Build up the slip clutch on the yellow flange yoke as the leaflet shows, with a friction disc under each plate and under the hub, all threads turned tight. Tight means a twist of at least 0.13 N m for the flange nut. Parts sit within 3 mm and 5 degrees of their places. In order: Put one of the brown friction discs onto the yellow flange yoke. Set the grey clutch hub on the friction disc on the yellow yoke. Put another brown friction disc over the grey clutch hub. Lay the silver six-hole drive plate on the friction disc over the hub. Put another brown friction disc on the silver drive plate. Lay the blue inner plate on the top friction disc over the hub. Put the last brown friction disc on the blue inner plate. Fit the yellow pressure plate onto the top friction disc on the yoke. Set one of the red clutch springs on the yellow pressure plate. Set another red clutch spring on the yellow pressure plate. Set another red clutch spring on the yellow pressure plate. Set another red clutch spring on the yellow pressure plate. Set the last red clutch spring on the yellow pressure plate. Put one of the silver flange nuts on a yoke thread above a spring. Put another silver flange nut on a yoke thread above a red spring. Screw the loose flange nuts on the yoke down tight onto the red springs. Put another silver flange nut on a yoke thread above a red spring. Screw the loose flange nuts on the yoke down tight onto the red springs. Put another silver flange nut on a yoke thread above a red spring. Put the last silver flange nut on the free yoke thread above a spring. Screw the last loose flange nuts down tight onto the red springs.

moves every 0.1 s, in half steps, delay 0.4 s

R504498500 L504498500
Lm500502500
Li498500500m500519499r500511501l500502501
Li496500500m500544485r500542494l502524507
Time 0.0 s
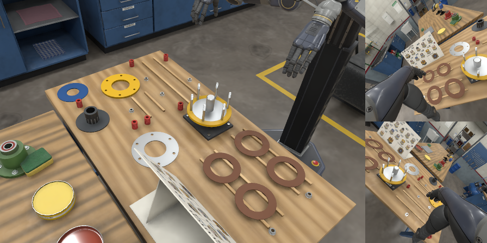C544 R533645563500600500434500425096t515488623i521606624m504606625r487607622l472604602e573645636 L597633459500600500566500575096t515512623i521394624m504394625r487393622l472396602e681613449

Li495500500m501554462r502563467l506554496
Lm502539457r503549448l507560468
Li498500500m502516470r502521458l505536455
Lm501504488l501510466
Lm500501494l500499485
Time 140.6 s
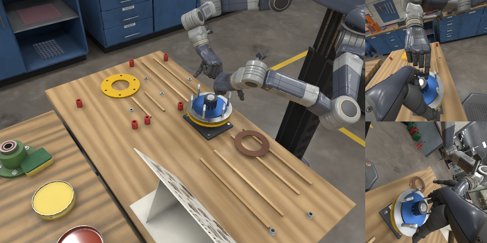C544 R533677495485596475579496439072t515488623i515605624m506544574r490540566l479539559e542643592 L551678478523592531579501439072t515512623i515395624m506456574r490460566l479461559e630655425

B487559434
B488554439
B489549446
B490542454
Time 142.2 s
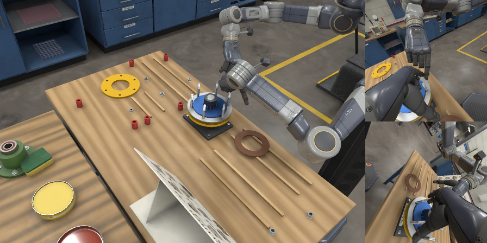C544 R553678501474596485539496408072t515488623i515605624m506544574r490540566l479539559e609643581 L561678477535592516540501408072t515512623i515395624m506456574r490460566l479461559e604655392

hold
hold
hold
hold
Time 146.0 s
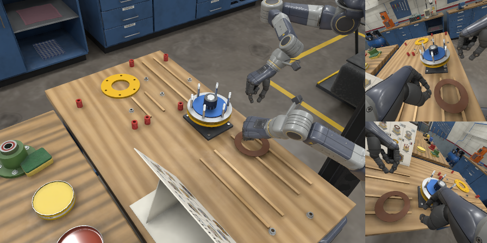C544 R580689479500598478401496483005t515532624i516561625m507543574r490540566l478539560e604639575 L571689433515593534588504452000t516462623i516442625m506457573r490460565l479461559e651673374

R517536485490534501500 L498532502e507514512
R517534485490534503500 L498532502e505512510
R517532485492532503500 L498532500e505512510
R515528487494528502500 L498526500e505510508
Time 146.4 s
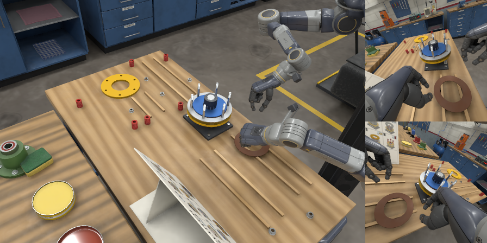C544 R583697475493596472401495510005t515532624i516561625m507543574r490540566l478539560e602649566 L570697433515593534588504452005t515468624i516439626m506456574r490460566l479461559e653676376

R511520491494520502500 L500518502e502508506
R508512495496512502500 L502510502e502504504
R504504500 L502504502e500502502
Le498500500
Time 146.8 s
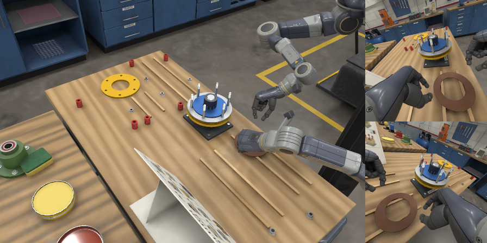C544 R586704471484594468406496534005t515532624i516561625m507543574r490540566l478539560e602658555 L569705432515593534588504452006t515468624i516439626m506456574r490460566l479461559e655678378

R502500502
hold
hold
hold
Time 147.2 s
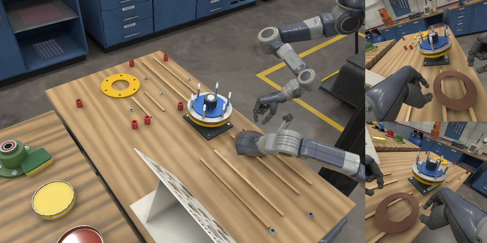C544 R587707470480593468409495542005t515532624i516561625m507543574r490540566l478539560e603662550 L569707432515593534588504452006t515468624i516439626m506456574r490460566l479461559e655680380

hold
L502498504
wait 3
Ll502504500
hold
L502498502l502503501
hold
hold
Ll500501500
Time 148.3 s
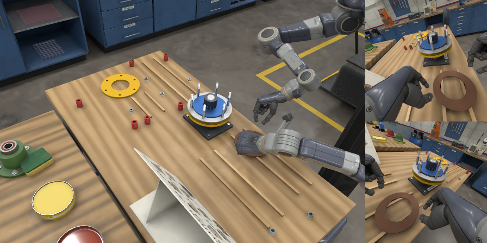C544 R587707470481593468409495541005t515532624i516561625m507543574r490540566l478539560e603662550 L569707433515593534588504452006t515468624i516439626m506456574r490460566l480463560e655680379

hold
hold
Ll501500500
hold
L502498502
hold
Rl502496500
hold
Rl502497500
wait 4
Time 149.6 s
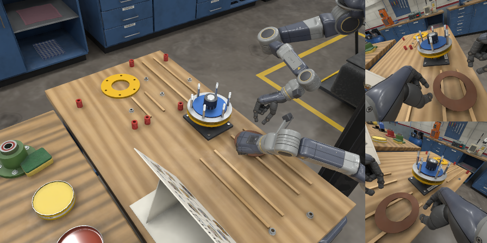C544 R587707470481593468409495541005t515532624i516561625m507543574r490540566l479537560e603662550 L569707433515593534588504452006t515468624i516439626m506456574r490460566l481466561e655680379

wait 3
R504506502 L502506502
R504514502 L504516502
R502524502 L504526502502500500500
R502534500e504508502 L502534500
R504536500e504510500 L502538500
R504534502e506512502 L504536502
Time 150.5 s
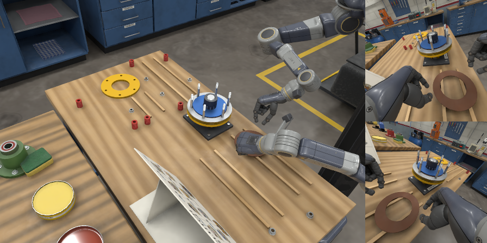C544 R587708470481593468409495541005t515532624i516561625m507543574r490540566l480535560e603662550 L569707433515593534588504452006t515468624i516439626m506456574r490460566l481466561e655680380

R502528502e506510504 L502528502
R502520502e504506502 L502518502
R500510496e500502496 L505508508
R495502490 L507500514
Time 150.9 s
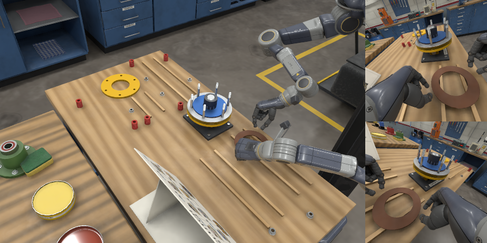C544 R588715470481593468409495541005t515532624i516561625m507543574r490540566l480535560e604665550 L569716433515592535588504452006t515468624i516439626m506456574r490460566l481466561e657683382

R495498488 L509498513
R497498490 L509498513
R497498492498500500500
hold
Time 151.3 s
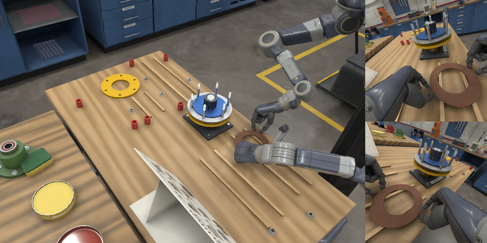C544 R587719469481593468409495541005t515532624i516561625m507543574r490540566l480535560e605666550 L569719434515592535588504452006t515468624i516439626m506456574r490460566l481466561e658684384

hold
L507500512
R500496496 L507498512
R500490496 L507492512
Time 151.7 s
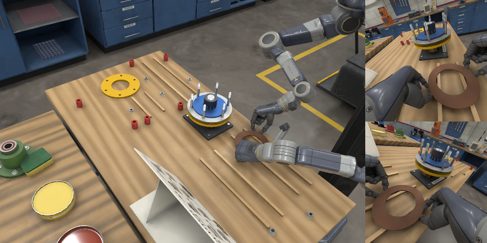C544 R586719468481593468409496542005t514532624i515561625m507543574r490540566l480535560e605666548 L570719434514593534588504453006t514468624i515438626m506456574r490460566l481466561e659685385

R500484496 L507486512t501499500
R500472496 L507474512
R500460496e490484499 L507462512
R498448498e486476499 L507450512502500500500e487482481
R494438500498496500500e488474503 L503440514
R482428505498494500500e487466517 L495428518502498500500
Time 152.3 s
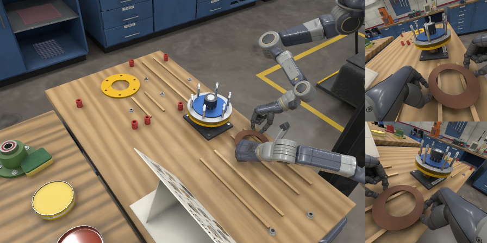C544 R587718468481593468409496542005t514532624i515562625m507543574r490540566l480535560e605666548 L570718434514593534588504453007t514469624i515438626m506456574r490460566l481466561e659685384

R469418514498490500500e486456531 L487418523502494500500
R461410519498486500500e487448543 L484410527500490498500
R457404523498486502500 L482406531500488498500
R457402523498486502500 L480404531502488500500
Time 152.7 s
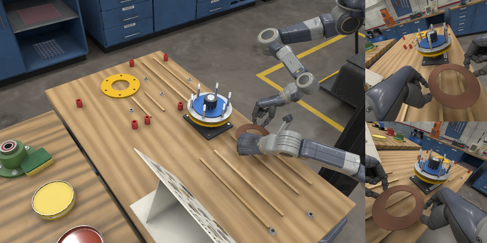C544 R586708468481593468409496541005t514532624i515562625m507543574r490540566l480535560e602662549 L569708434513593535589504454006t514468624i515438626m506456574r490460566l481466561e657681381

R455404523498484500500e499450544 L478406531502488500500
R448416527498480500500e507456552 L474416536502486500500
R436432536498476502500e518468563 L467432544502482500500
R423462547498472502500e528484566 L459464555502478500500
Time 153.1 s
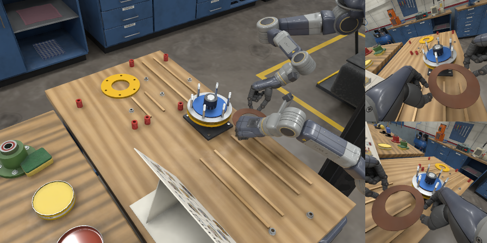C544 R578689473484593466406496534005t514532624i515562625m507543574r490540566l480535560e600652557 L565689438511593535592504462006t514468624i515438626m506456574r490460566l481466561e647673375

R415490554498470502500e536504568 L456492561502474500500
R411506554498470502500e533512552 L454508565502472500500
R413512552498470500500e526512536 L454512565502472500500
R419512547496470500500e517512521 L456512563502474502500
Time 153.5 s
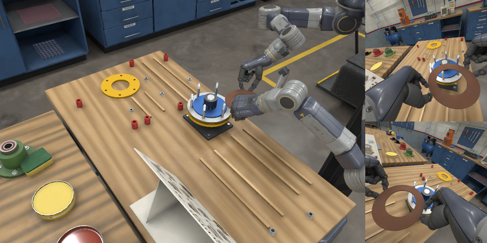C544 R566672480489593465402496521005t514532624i515562625m507543574r490540566l480535560e602643569 L557672443506593536596504474006t514468624i515438626m506456574r490460566l481466561e633662373

R426510541496472502500e508512507 L460512559500476502500
R448512527498478502500e502512498 L473512546500482502500
R469514514498486502500e500510496 L486514531502490502500
R490518501e500510496 L495518518502496500500
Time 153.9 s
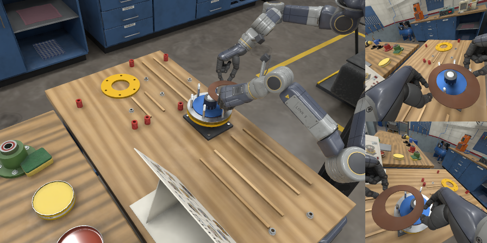C544 R549672491496593464400496503005t514532624i515562625m507543574r490540566l480535560e609644581 L547672453500593537600503492006t514468624i515438626m506456574r490460566l481466561e619659379

R502518494 L501516512
L503510510
hold
hold
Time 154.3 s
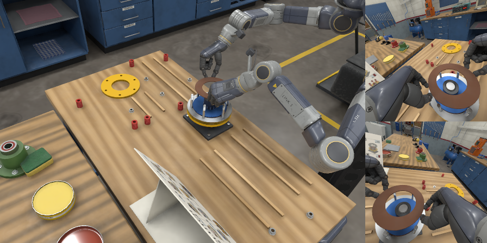C544 R534675500502593463401497486005t514532624i515562625m507543574r490540566l480535560e610646582 L539675463493593536600504508006t514468624i515438626m506456574r490460566l481466561e611659386

hold
R507506492 L505504508
R507512492 L505510508
R505514492 L505514508
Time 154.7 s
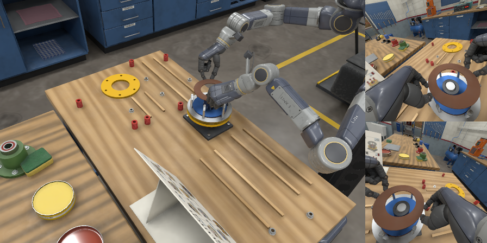C544 R533678501502593463401496485005t514532624i515562625m507543574r490540566l480535560e610647582 L538679463493593537599504510006t514468624i515438626m506456574r490460566l481466561e611660386

R505516492 L505516508
R507520492 L505520508
R507522492 L505522510
R505524492 L505524510e504508504
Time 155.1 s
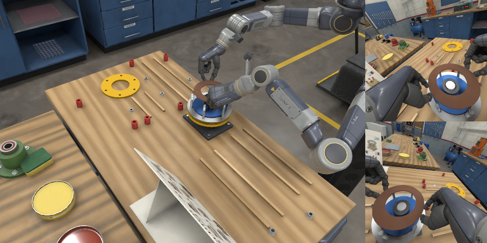C544 R533680501502593463401496485005t514532624i515562625m507543574r490540566l480535560e611648582 L538680463493593537599504510006t514468624i515438626m506456574r490460566l481466561e612661386

R505528492 L503526508e506510502
R505536492 L503534508e508518505
R505542492 L505542510e510522507
R505540492 L503540510e508520507
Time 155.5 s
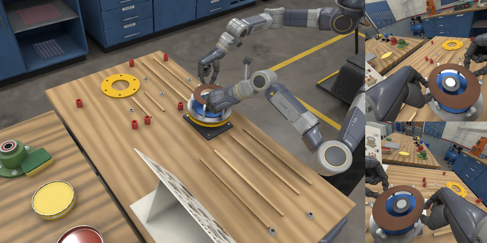C544 R533685501502593463401496485005t514532624i515562625m507543574r490540566l480535560e611650582 L538685463493593537599504510006t514468624i515438626m506456574r490460566l481466561e613664387

R505530492 L503530508e506516506
R507516490 L505516508e502508506
hold
hold
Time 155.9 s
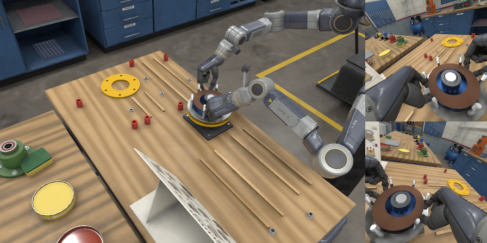C544 R533693501502593463401496485005t514532624i515562625m507543574r490540566l480535560e613654581 L538693463493593537599503510006t514468624i515438626m506456574r490460566l481466561e616667387

R505500492
hold
R504498500 L504498502
R504496506 L506496494
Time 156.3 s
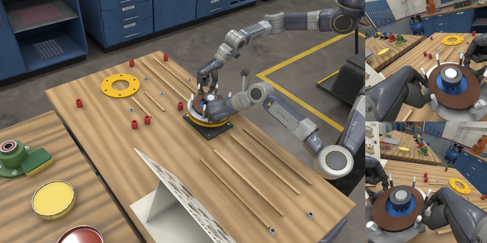C544 R533696501502593463401496485005t514532624i515562625m507543574r490540566l480535560e613656581 L538697463493593536599504510006t514468624i515438626m506456574r490460566l481466561e617669387

R505488510 L505486490
R503474512 L503474490
R501466508 L504466494
L502478498
hold
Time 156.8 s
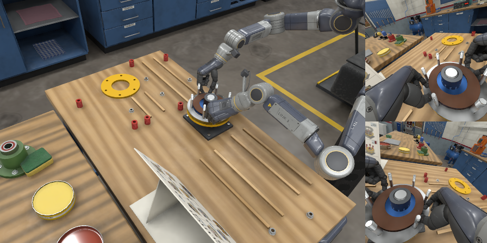C544 R533696501502593462401496484005t515532624i516561625m507543574r490540566l480535560e614656581 L539697463493593537599504510006t515468624i516438626m506456574r490460566l481466561e618669387

hold
R502488502 L502488498
R502476504 L502478496
R502472506502502500500 L502474496
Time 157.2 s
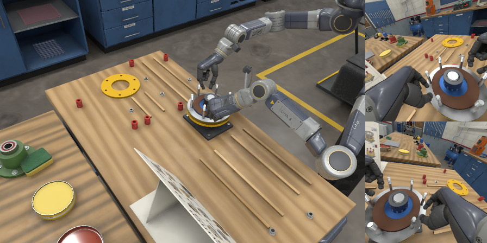C544 R533691503502593462401496484005t515532624i516561625m507543574r490540566l480535560e614654582 L539691461493593537599504509005t515468624i516438626m506456574r490460566l481466561e618667386

R500470506 L502470496500498498500
R500454504 L502456498
R502440502 L502442502e476464498
R502448500 L502448502
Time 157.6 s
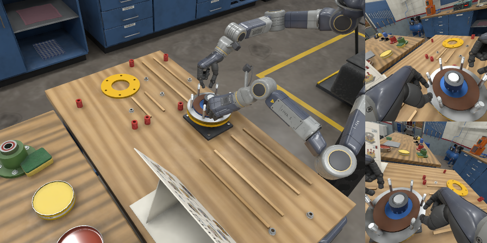C544 R533690503502592462401496484005t515532624i516561625m507543574r490540566l480535560e614654583 L539690461493593537599504509005t515468624i516438626m506456574r490460566l481466561e617666385

R502466500 L504466500
R504484500 L504484500
R502494500
hold
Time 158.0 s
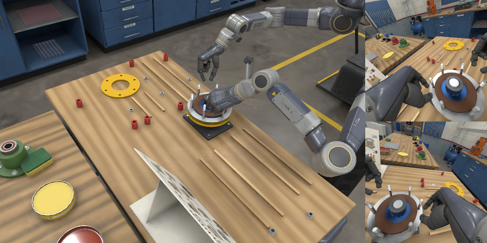C544 R533679504502593463401496485005t515532624i516561625m507543574r490540566l480535560e612649583 L539680460494593537599503510005t515468624i516438626m506456574r490460566l481466561e614661385

hold
hold
hold
hold
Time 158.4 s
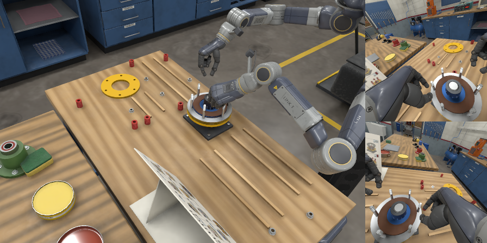C544 R533675504502593463401496485005t515532624i516561625m507543574r490540566l480535560e611647583 L539675460494593537599503510005t515468624i516438626m506456574r490460566l481466561e612658384

L502500500
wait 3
L502498500t500501501i500498501m500500501
Lt500510502i500487502m499499510
Lt500526502i502473502m498487533l500499500
Lt500537499i505465499m498457547l499498499
Lt500533496i505471496m499443536l499498500
Lt500520496i506483496m502459516
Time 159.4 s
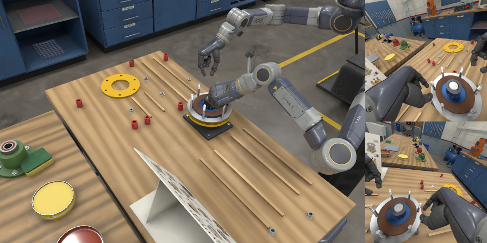C544 R533675504502593463401496485005t515532624i516561625m507543574r490540566l480535560e611647583 L539676460494593537599503510007t515469625i516437626m506456575r490460566l481466561e612658384

Lm502476501l500498500
Ll500498500
Lt500501500
Ll500499500
